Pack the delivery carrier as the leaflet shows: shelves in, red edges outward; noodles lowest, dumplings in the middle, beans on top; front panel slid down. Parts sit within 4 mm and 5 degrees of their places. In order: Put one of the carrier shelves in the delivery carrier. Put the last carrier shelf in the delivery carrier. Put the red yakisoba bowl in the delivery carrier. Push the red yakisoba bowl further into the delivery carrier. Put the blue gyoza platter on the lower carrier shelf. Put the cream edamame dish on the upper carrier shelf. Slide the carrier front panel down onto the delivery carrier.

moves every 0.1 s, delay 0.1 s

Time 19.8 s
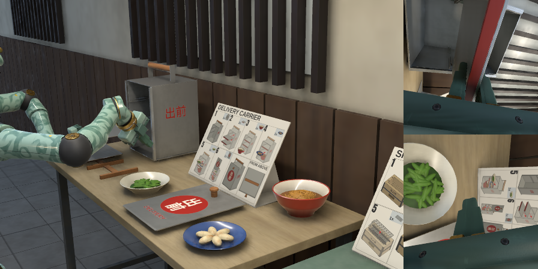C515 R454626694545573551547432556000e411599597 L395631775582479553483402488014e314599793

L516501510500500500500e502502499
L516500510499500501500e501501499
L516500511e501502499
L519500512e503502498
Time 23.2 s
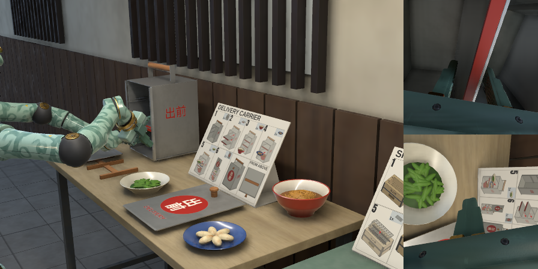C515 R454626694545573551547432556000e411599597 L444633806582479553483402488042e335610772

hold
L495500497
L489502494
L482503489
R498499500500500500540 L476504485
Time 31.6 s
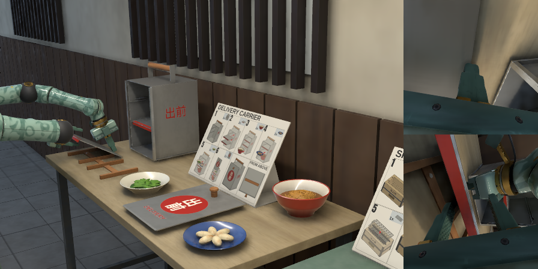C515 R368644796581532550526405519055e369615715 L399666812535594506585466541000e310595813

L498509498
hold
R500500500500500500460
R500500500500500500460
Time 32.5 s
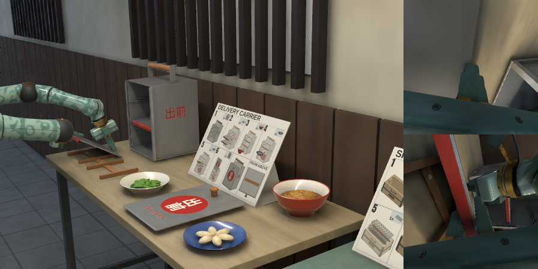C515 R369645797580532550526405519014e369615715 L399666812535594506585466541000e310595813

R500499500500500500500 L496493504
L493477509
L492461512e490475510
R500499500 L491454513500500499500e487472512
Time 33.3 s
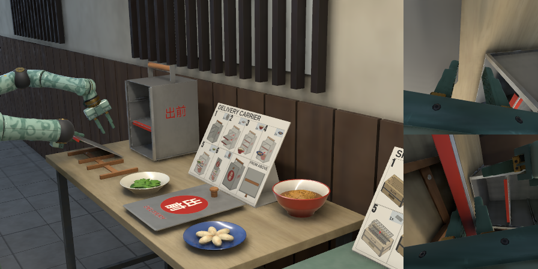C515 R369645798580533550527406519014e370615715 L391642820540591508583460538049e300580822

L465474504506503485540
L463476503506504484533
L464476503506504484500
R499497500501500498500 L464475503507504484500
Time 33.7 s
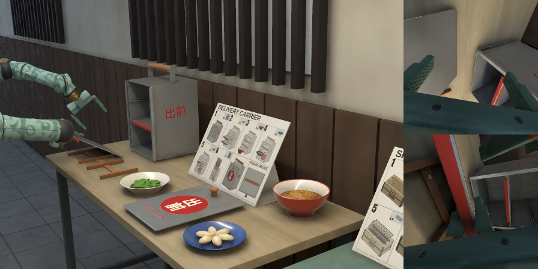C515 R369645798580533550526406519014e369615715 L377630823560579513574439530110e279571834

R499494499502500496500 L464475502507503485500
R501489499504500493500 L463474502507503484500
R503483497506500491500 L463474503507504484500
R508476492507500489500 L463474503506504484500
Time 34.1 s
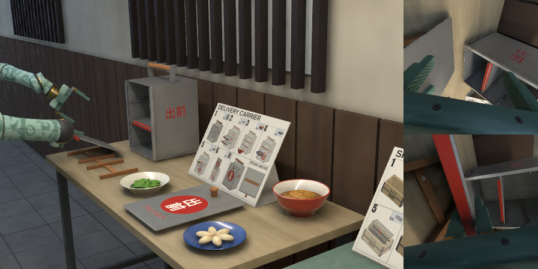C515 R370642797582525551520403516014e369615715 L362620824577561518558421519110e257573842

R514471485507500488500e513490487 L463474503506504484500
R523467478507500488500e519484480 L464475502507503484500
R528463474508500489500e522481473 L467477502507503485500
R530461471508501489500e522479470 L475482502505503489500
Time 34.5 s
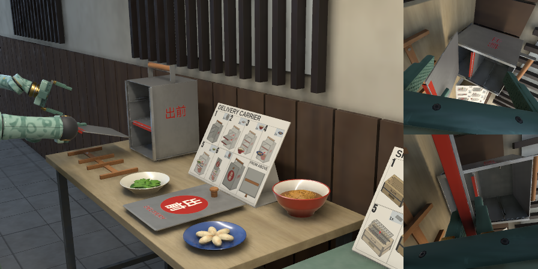C515 R377630790584506553504400506014e375611710 L346609825590540518539408509110e233582844

R530461470507501488500e519477469 L483487501503502493500
R529464472507501488500e517476468 L492494500
R527465474507501489500e514477470 L497498500
R520473479505501492500e509482477 L500500500500500499500
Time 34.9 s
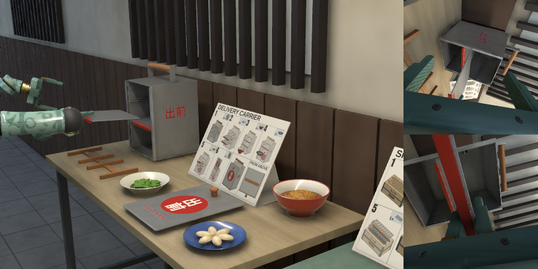C515 R389614778584487553487401495014e383601696 L341604825593532517531405504110e221588842

R513482486503501495500
R506490493 L499500500500500500500
R502497498501500499500
hold
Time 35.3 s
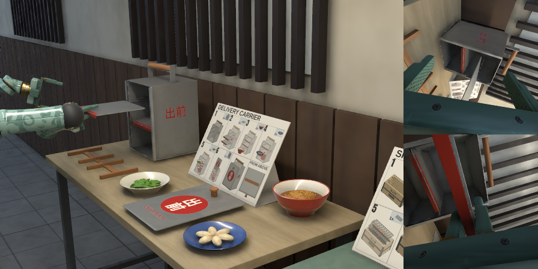C515 R394607773583480552482402492014e386595689 L340605826594531517531405504110e221588842

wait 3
R499499499
R498499499
hold
hold
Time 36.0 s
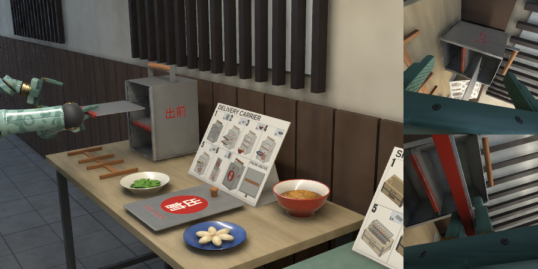C515 R394608773583480552482402492014e386595689 L341605826593531517531405504110e221588842

hold
R504499501501500499500
R508499503501500498500
R513499506
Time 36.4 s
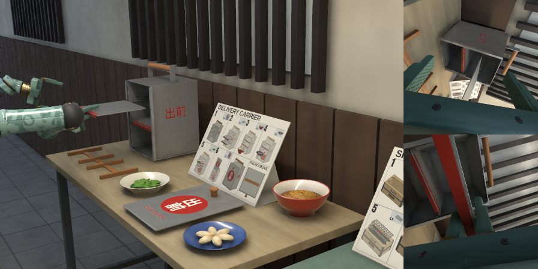C515 R395608774583479552481402491014e386595689 L340605826593531517531405504110e221588842

R515500508
R515500509500500501500
R515501510e499490503
R518501510e498489505
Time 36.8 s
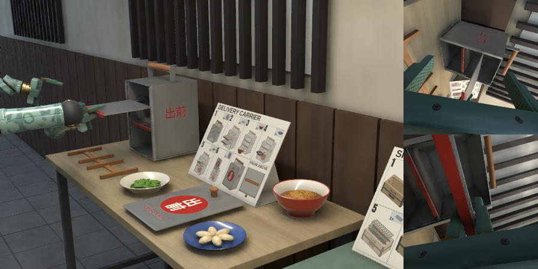C515 R401608778583480552481402491014e386593689 L340605826593531517531405504110e221588842

R520500512500500500500
R522500514
R524499515
R528499517e495493512
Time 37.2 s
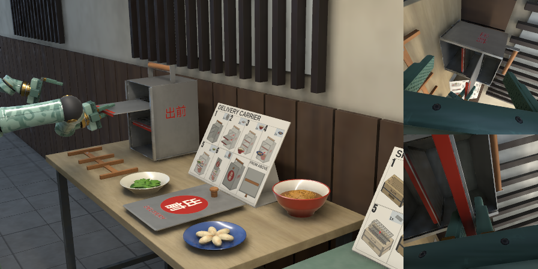C515 R411609783583480552482402491014e385589692 L341605826593531517531405504110e221588842

R532499520500500499500e493492515
R533499521
R534499521
R534499521
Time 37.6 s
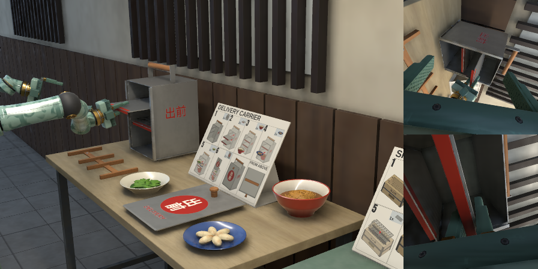C515 R425609792583479552481402491014e382587698 L341605826593531517531405504110e221588842

R534500521e488504522
R532499520e488510523
R529499518e489517520
R522499513e491517516
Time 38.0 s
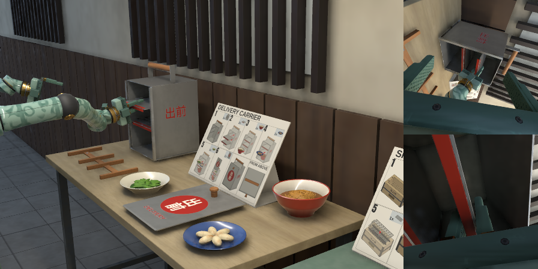C515 R439609801583479552481402491014e378590707 L341605826593531517531405504110e221588842

R514499508e492511512
R508499504
R505499502
R503499501
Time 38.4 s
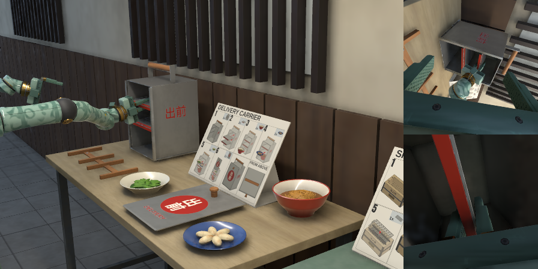C515 R445609805583480552481402491014e374595713 L340605826593531517531405504110e221588842

hold
hold
hold
R499499499500500500528
hold
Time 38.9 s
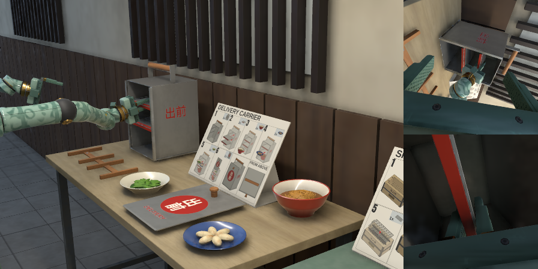C515 R446609805583480552481402491014e373596714 L341605826593531517531405504110e221588842

hold
hold
hold
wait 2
R495501497
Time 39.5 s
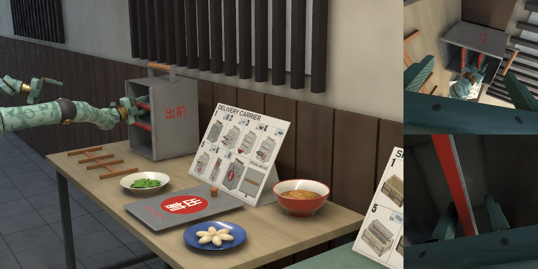C515 R446609805583480552481402491042e373596714 L341605826593531517531405504110e221588842

R490502493
R483503488
R476505484
R470506481e513495479
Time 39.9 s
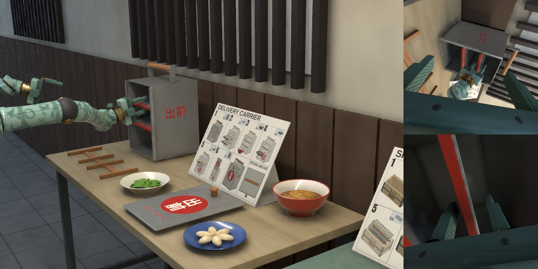C515 R441610802583480552481402492042e376594710 L341605826593531517531405504110e221588842

R469506478500500500487e512495478
R475506473499500502500e513494474
R485507468497500506500e514492469
R499510462494500510500e514487463 L500499499
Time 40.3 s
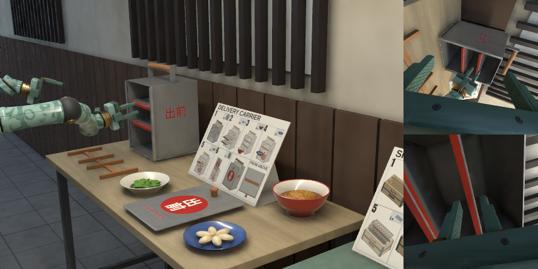C515 R429613793583482552483402492029e382592699 L340605826594531517531405504110e221588842

R511510459491500513500e511480460
R517511457490500515500e508477458
R519512456490500516500
R520513456490501516500
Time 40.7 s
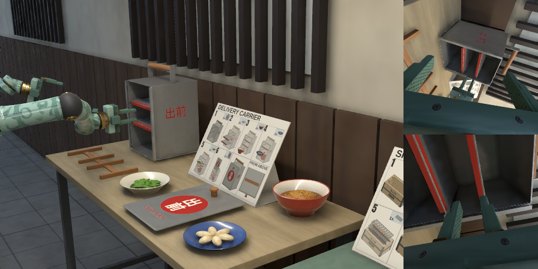C515 R432617777585503553501400503029e387584683 L341604825594531517531405504110e221588842

R520513456489501517500
R519512456489500517500e498486457
R518511456490500516500e498496459
R517512455490500516500e496496462
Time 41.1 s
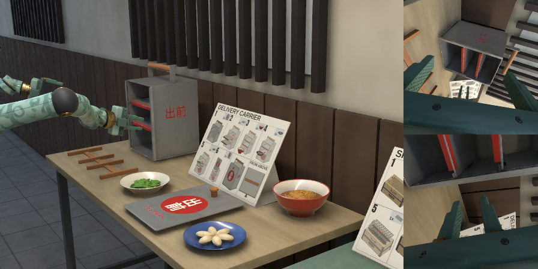C515 R440623758581531550525405518029e387578665 L341605826594531517531405504110e221588842

R518512455490500517500e495496468
R518510456490500516500e494496471
R517511455489500516500e495501476
R517512455489500516500e496500482
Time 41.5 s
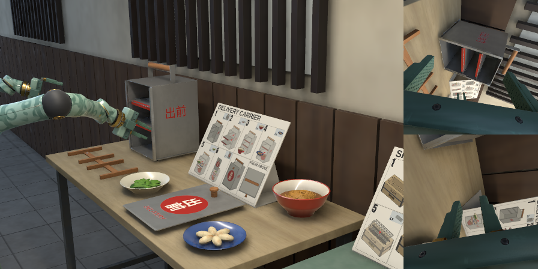C515 R448629739570556544547417531029e385577650 L341605825593531517531405504110e221588842

R517511455489500517500e497504486
R516511455489500517500e499507491
R515512455489500516500e500507495
R514510457490500515500
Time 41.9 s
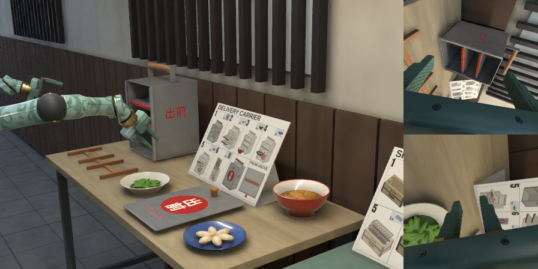C515 R455634720554578533565437542029e384578643 L341605825593531517531405504110e221588842

R513509460491500515500
R510507470493499512500
R506504480495499508500
R502502490
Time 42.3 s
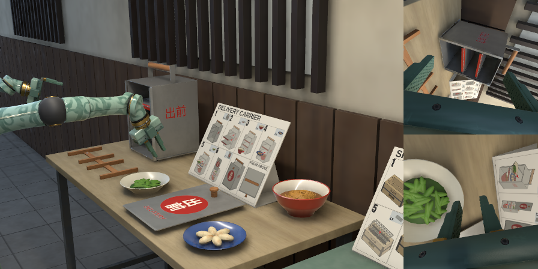C515 R460638703536590523576457550029e385581645 L341605825593531517531405504110e221588842

hold
hold
hold
B501496500
B503489500
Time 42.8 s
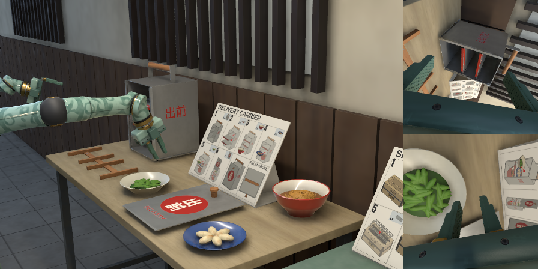C515 R461638701533592521577461551029e385581646 L341605825593531517531405504110e221588842

B506481500
B509472500
B511464500
B512458499
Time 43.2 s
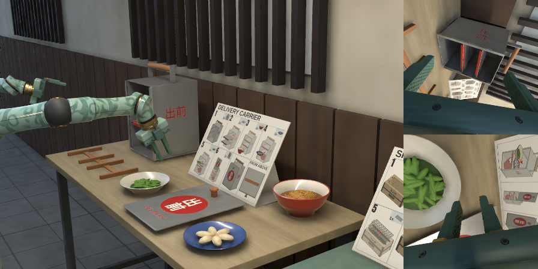C515 R467638696533592521577461551029e392581640 L347605820594531517531405504110e227588837

B514451499
B516445500
B518440500
B519436499
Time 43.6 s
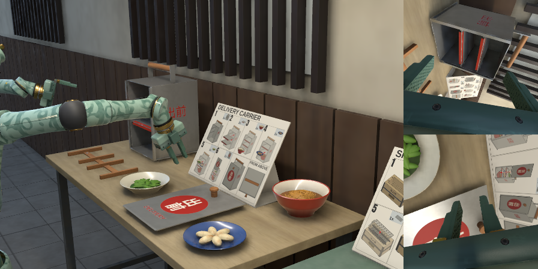C515 R482638681533592521577461551029e407581626 L362605806594531517531405504110e243588823

B519433499
B520431499
B520431499
B520432499
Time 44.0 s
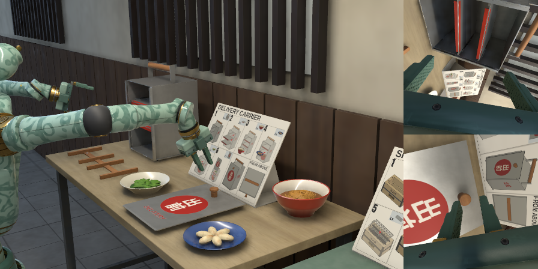C515 R505638661533592521577461550029e429581606 L385604787594531517531405504110e266588803

B520432500
B519434499
B518438499
B517442499
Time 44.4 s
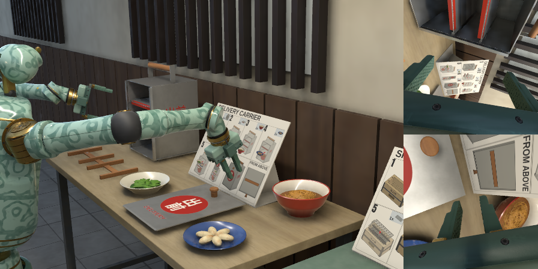C515 R527639641533592521577461550029e451581587 L408605767594531517531405504110e289588784

B515448500
B513454500
B512460500
B510467499
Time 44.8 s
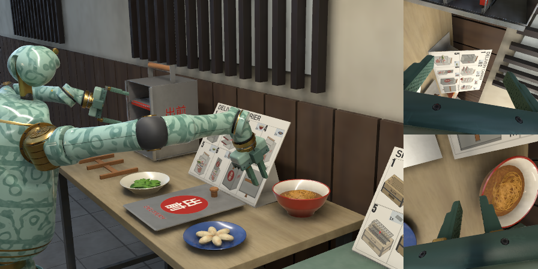C515 R545639625533592521577461550029e469581571 L426605751594531516531405504110e306588768

B507476499
B504484500
hold
hold
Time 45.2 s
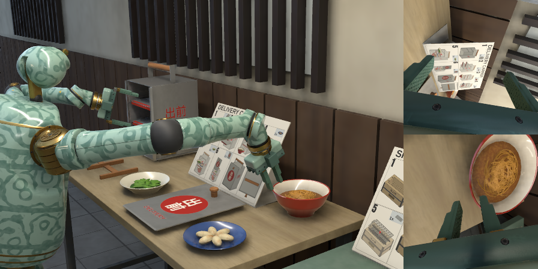C515 R554639617533592521577461550029e477581563 L435605743594531516531405504110e315588761

hold
hold
hold
R501505502
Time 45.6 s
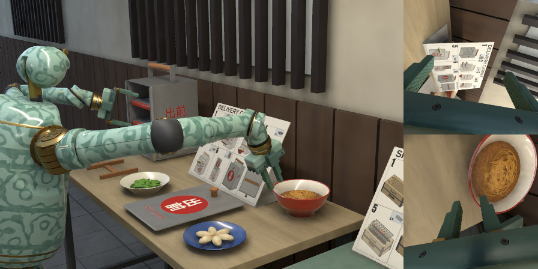C515 R554638617533592521577461550029e478581563 L434605743594531516531405504110e315588760

R503512505
R506519507
R508523507
R507522506
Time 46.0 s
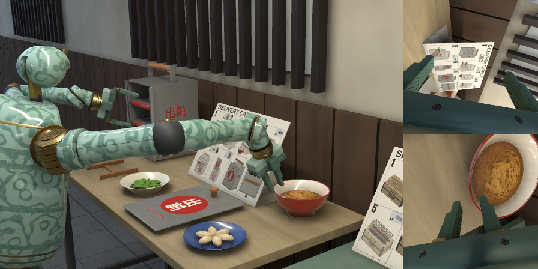C515 R555643619533592521577461550029e479584566 L434605743594531516531405504110e315588760

R506518504
R505515504
R505513503
R504510502
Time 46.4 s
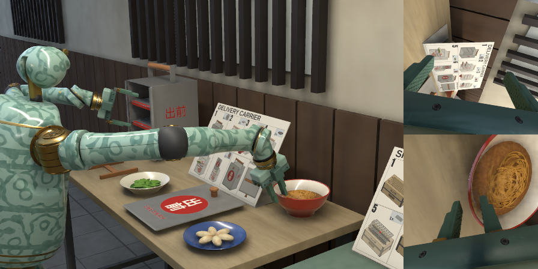C515 R558652621533592521577461550029e480589570 L434605743594531516531405504110e315588760

R502507501
R501503501
R500500500499500500500
hold
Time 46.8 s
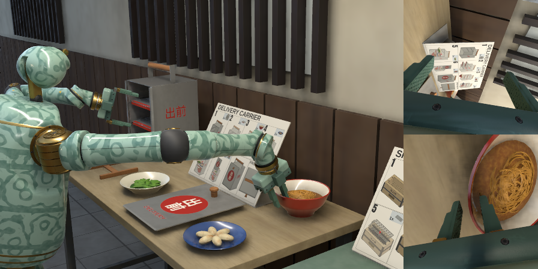C515 R559655622533592521577461550029e481591573 L434605743594531516531405504110e315588760

hold
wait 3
R500500499
hold
hold
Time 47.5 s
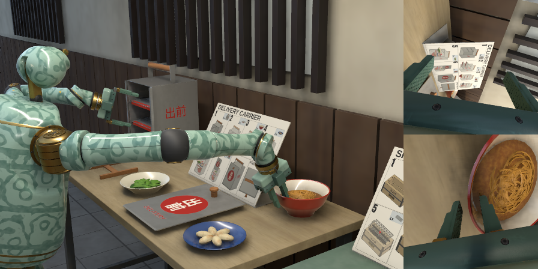C515 R559655622533592520577461551029e481591573 L434605743594531516531405504110e315588760

R500499500
hold
R499499500500500500471
hold
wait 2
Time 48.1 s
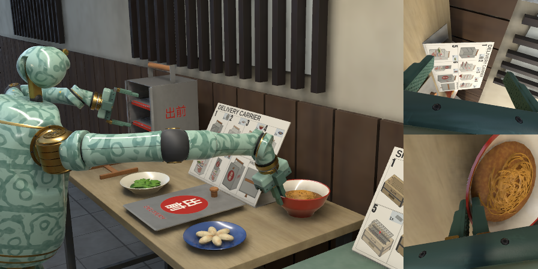C515 R559655622533592520577461551007e481591573 L434605743594531516531405504110e315588760

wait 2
R500496499
R499492499
R495484496
R489476493e495483481
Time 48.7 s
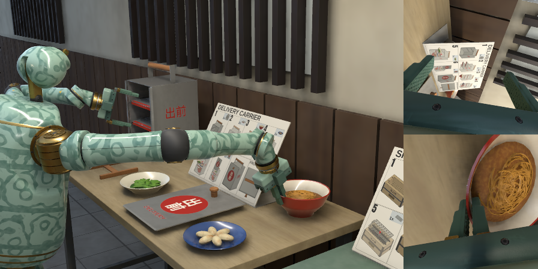C515 R559654622532593519577463551007e481590573 L435605743594531516531405504110e315588760

R480471487e490479466
R470469481e485481454
R464471478503500498500e481487448
R461474481e480490453
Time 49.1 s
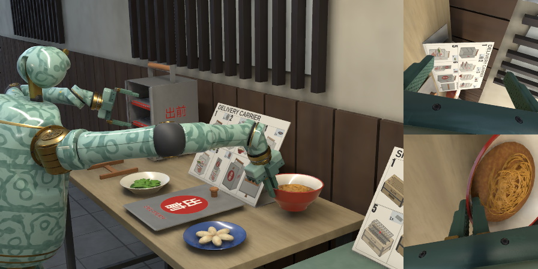C515 R551645616532593519578463551007e478583561 L435605743594531516531405504110e315588760

R459477492
R458479505
R457482517
R457484526502499498500
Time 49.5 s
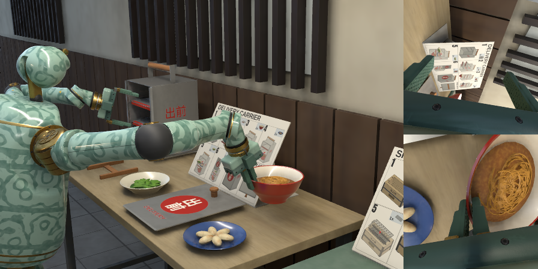C515 R534637612532593520578462550007e471580547 L434605743594531516531405504110e315588760

R456486530
R455487531
R456489531502500498500e501487509
R456493530e502485513
